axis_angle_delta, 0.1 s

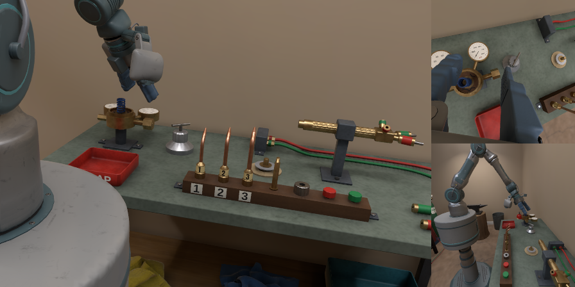R 578 -226 148, 30 -44 -84, -82 -57 1, 72. Camera -398 -164 404, 91 -22 -36, -20 -98 9

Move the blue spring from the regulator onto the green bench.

position: 0.7 3.5 1.0; rotation: -0.81 -0.59 0.00 10.5
